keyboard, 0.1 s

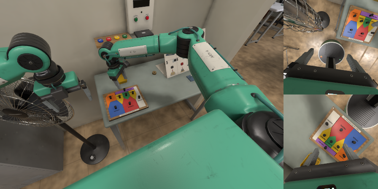R -120 505 492, 23 97 -6, -30 1 -95, 80. L -260 358 240, 0 100 0, 90 0 44, 110. Camera 654, 0 79 62, 100 0 0

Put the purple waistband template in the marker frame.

R> d1 r14 s14 i1 j4
